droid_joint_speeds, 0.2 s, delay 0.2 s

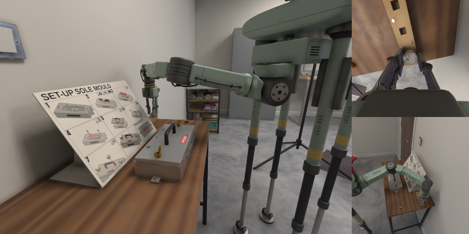R joints 18 104 94 75 75 90 53, 570 -503 862, 0 0 -100, 58 -81 0, 34. Torso joints 595. Base. Camera 826 409 1109, -40 -87 -29, -90 43 -4

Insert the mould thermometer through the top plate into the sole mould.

[-0.45, 0.19, -0.22, 0.35, -0.16, 0.14, 0.04, 1.00, -0.001, 0.000, 0.000, 0.00]
